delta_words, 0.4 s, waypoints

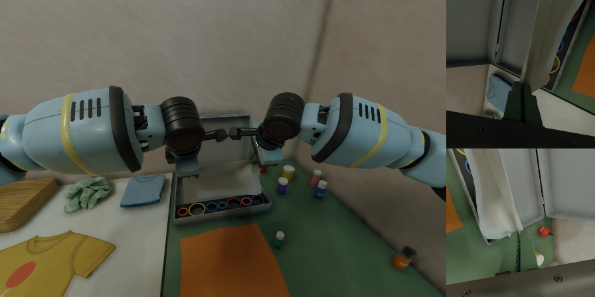R 96 266 432, -12 82 56, -18 -57 80, 2. L -97 267 387, -12 83 55, 17 56 -81, 3. Base. Head -7 28. Camera 1274, 0 47 88, 100 0 0

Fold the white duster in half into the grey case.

R left 2 down 10 away 16 tipaway 6 tipleft 1 open 3 L left 3 down 11 away 16 tipaway 6 tipleft 1 open 2 B500500500
